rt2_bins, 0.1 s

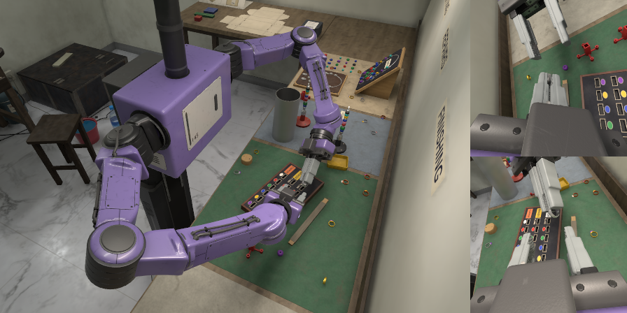R 439 -33 218, 2 89 -45, 100 -5 -5, 45. L 453 37 220, 4 -85 -52, -79 29 -54, 5. Base. Camera 563 -606 930, -34 62 -70, 88 47 -1

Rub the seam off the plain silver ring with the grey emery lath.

0 131 128 117 111 129 126 118 133 129 117 150 112 112 255 128 128 128
